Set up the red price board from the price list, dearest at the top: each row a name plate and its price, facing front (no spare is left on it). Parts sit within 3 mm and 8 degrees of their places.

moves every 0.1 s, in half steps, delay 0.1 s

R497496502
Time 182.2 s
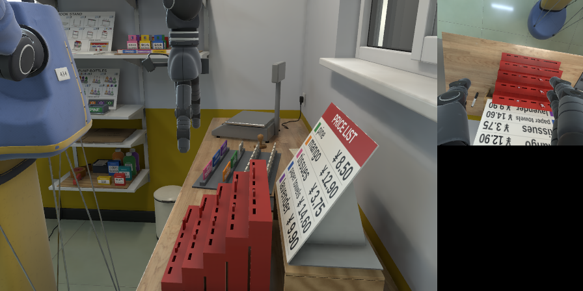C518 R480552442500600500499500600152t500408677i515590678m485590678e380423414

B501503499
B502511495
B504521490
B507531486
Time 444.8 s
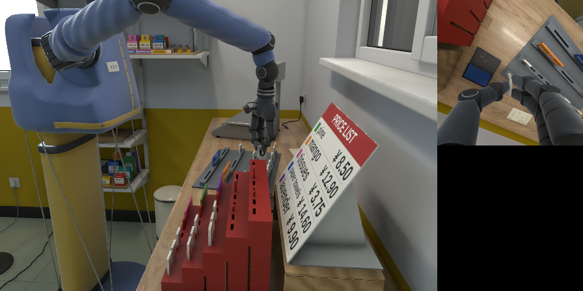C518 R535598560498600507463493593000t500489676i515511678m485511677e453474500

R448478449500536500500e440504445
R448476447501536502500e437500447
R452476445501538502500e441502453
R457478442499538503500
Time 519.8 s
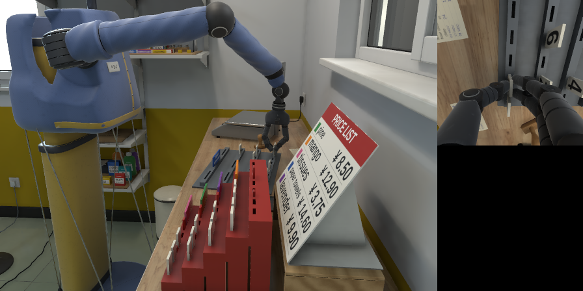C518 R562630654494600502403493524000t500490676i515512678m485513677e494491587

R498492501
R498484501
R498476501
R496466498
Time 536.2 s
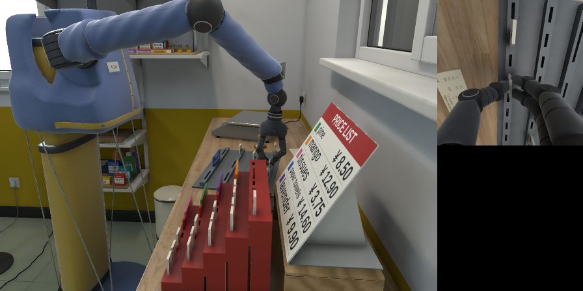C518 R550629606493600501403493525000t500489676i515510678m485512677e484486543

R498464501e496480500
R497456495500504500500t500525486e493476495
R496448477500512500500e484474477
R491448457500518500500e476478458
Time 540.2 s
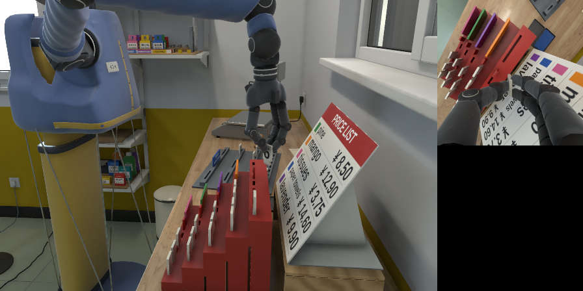C518 R529574483507600504591492541000t500489676i515510678m485512677e416472474

R479492436497538499500
R477492437500536500500
R476494431500536500500
R475498429498536501500
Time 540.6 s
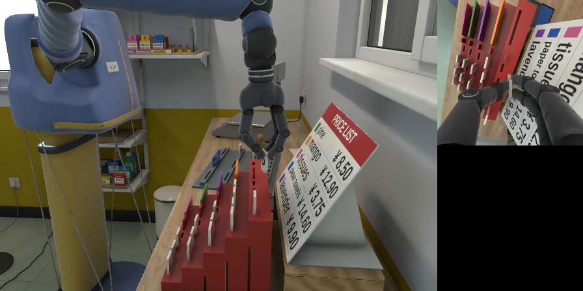C518 R524573468507600502599492514000t500489676i515510678m485512677e410474470

R472502428498534501500e488512491
R473506433497530499500e485512490
R476512442497518499500e491514492
R480518454
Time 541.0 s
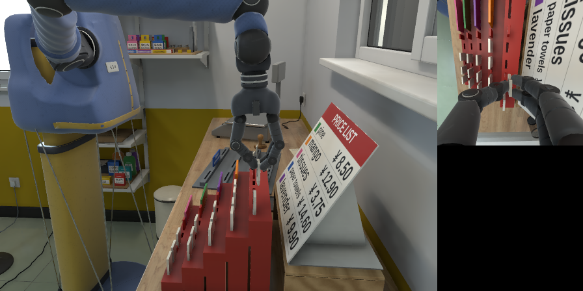C518 R519575452507600500599493490000t500489676i515510678m485512677e406476467

R487520473
R493520492
R497514502
R498506504
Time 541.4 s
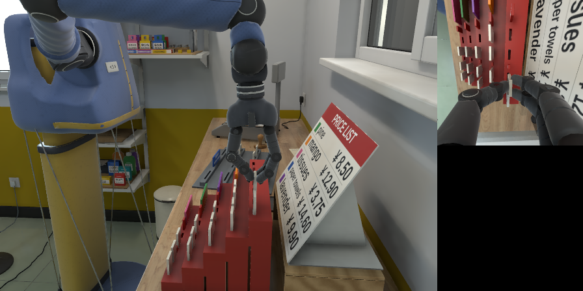C518 R517580446507600499599493490000t500489676i515510678m485512677e404479466

hold
hold
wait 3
R499496505
hold
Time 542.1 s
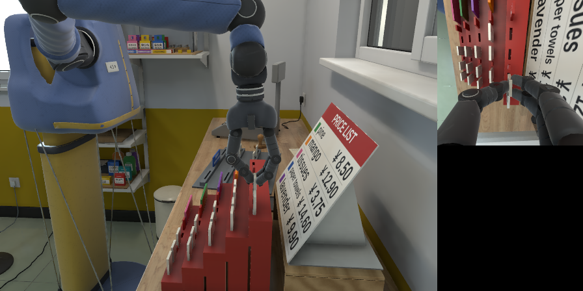C518 R517581446507600499599493490000t500489676i515510678m485512677e404480466

hold
hold
R499498503502502499500
R499502503502506499500
R498504504502506499500
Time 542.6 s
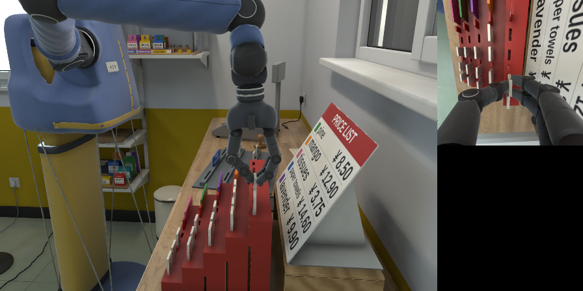C518 R517581447507600500599493489000t500489676i515510678m485512677e404480466

R498506504
R498506504
R498506504
R498508504
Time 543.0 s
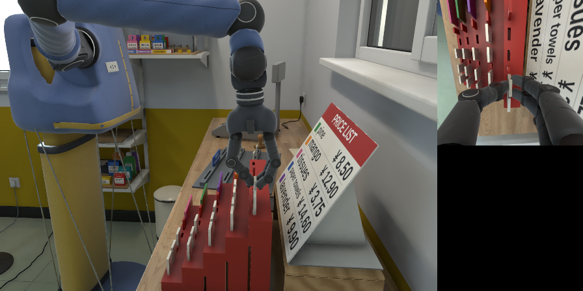C518 R517583447508600500599492487000t500489676i515510678m485512677e404481465

R498508504
R498508504
R498506504t500525487m500481491
R498506504
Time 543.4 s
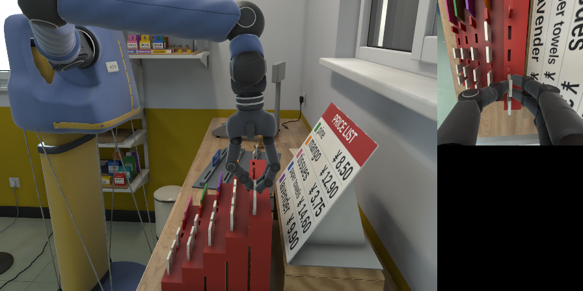C518 R517586447508600500599492487000t500489676i515510678m485512677e404482465

R499504503
hold
R499500505
hold
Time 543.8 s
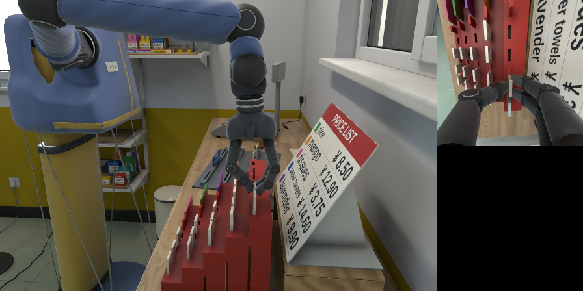C518 R517587446508600500599492487000t500489676i515510678m485512677e404483465

hold
R499498503t500519491i500483493m500486494
Rt500507497i500494498m500495498
R499496505t500499500i500501500m500501500
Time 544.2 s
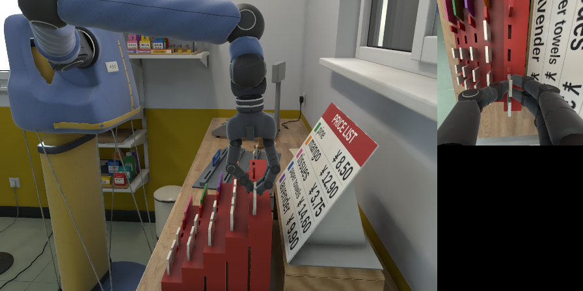C518 R517586446508600500599492487000t500489676i515510678m485512677e404483465

R498492504t500498500i500502500m500502500
R498486504t500497500i500503500m500503500
R498478504t500496500i500504500m500504500
R497466511500498500500t500488499i500511499m500511500e508486507
